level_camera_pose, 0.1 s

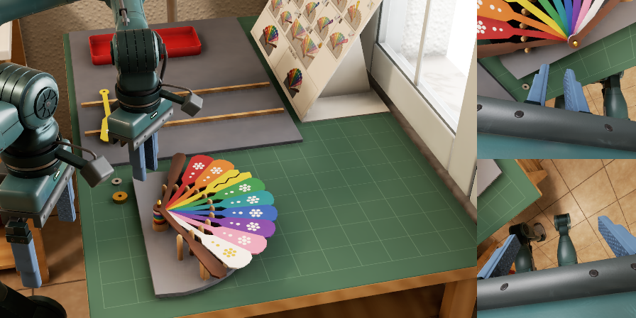R -228 611 685, 0 100 0, -15 0 -99, 110. L -147 702 968, 0 100 1, -47 1 -89, 22. Base. Camera 808, 0 58 82, 100 0 0
R443653421500600500485500401110 L463675492500600501453501411022 B500500500

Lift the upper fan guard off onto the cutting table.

L467674487500600500441500419022
